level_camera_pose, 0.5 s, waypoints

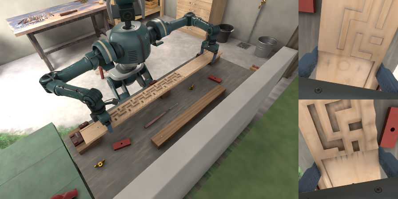R -269 687 483, 0 100 1, 65 1 -76, 93. L 392 685 1050, 0 100 1, -65 -1 76, 93. Base. Camera 1576, -4 73 69, 100 6 0
R433672371500600501565501424093 L598671512500600501435499576093 B500500500

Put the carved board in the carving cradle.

R422678383500600501565501424083 L588678525499600501435499576083
